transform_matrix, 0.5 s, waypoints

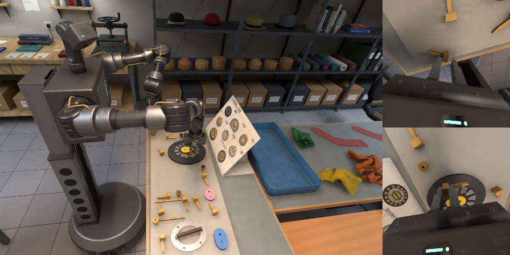R 560 -172 101, -1 0 -100, -100 5 1, 14. L 366 101 80, 0 -1 -100, -55 -83 0, 24. Base. Camera 328 -964 904, 20 77 -61, 98 -20 7
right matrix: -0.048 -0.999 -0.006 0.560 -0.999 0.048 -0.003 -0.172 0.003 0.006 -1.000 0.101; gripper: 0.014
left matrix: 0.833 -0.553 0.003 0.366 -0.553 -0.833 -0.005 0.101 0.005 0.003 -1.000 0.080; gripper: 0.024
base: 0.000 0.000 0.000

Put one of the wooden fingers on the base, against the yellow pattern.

right matrix: 0.487 -0.873 0.000 0.625 -0.873 -0.487 0.000 -0.044 0.000 0.000 -1.000 0.100; gripper: 0.008
left matrix: 0.828 -0.561 -0.003 0.363 -0.561 -0.828 -0.001 0.103 -0.002 0.002 -1.000 0.066
